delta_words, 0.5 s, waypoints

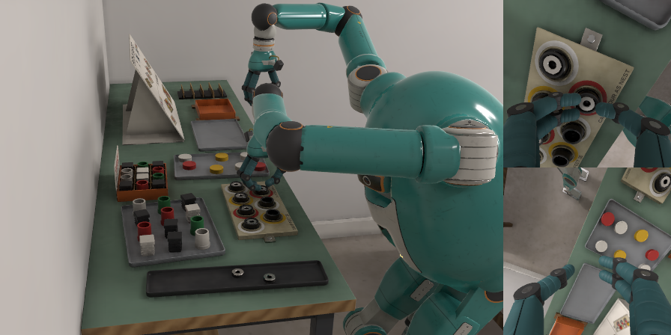R 37 478 1579, -1 100 -1, -78 -2 -62, 35, tips 0 -27 146, 12 25 146, -12 25 146. L 35 625 1305, -4 100 -3, 87 5 49, 19, tips 0 19 129, 12 -16 131, -12 -17 131. Base. Camera 651, 1 40 92, 100 -2 0

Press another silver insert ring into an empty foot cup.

R right 0 open 1t500500500i500499500m500499500 L left 3 up 26 near 23 cw 1 open 9t500504500i500494500m500495499 B500500500
